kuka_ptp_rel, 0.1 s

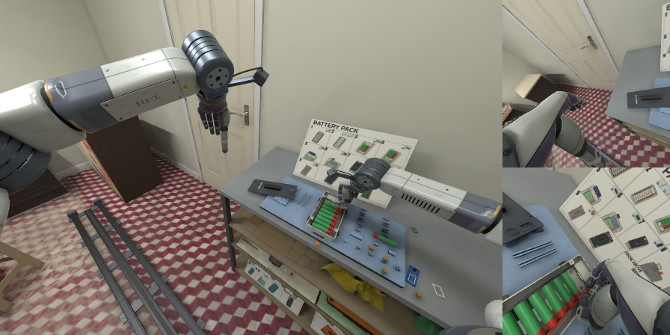R joints 46 80 -53 106 58 -69 57, 501 -471 53, -14 7 -99, 87 -47 -16, 10, tips 18 29 106, 18 64 108, 6 44 74, -10 40 66, -22 39 59. L joints 112 11 -83 82 -106 91 -110, 589 -40 341, 0 0 -100, -100 0 0, 96, tips 15 12 123, 21 -106 124, 4 -106 125, -13 -107 122, -28 -104 102. Torso joints 681. Base. Camera 136 -20 559, 79 -18 -58, -23 -97 0

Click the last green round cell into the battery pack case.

R: PTP_REL {A1 -0.99, A2 2.35, A3 -0.26, A4 -0.07, A5 4.34, A6 4.67, A7 -8.96}
R: GRIP(9.2)
